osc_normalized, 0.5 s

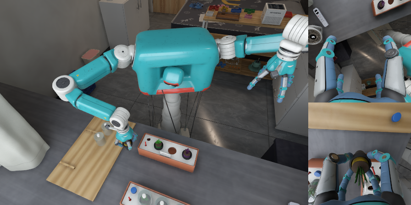R 376 -283 150, -1 0 -100, -39 92 0, 48, tips 0 -30 123, 32 0 123, 0 31 123, -29 0 123. L 389 302 501, 0 0 -100, 0 -100 0, 126, tips 0 73 123, 73 0 123, 0 -73 123, -73 0 123. Base. Camera 866 -138 967, -68 1 -73, 6 100 -4

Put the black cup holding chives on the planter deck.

[0.061, 0.708, 0.219, -0.004, -0.001, -0.251, 0.48, 0.000, 0.000, 0.000, 0.000, 0.000, 0.000, 0.000, 0.000, 0.000, 0.000, 0.000, 0.000, 0.000, 0.000, 0.000, 0.000, 0.000, 0.000, -1.00, 0.000, 0.000, 0.000, 0.000, 0.000, 0.000, 0.000, 0.000, 0.000, 0.000, 0.000, 0.000, 0.000, 0.000, 0.000]
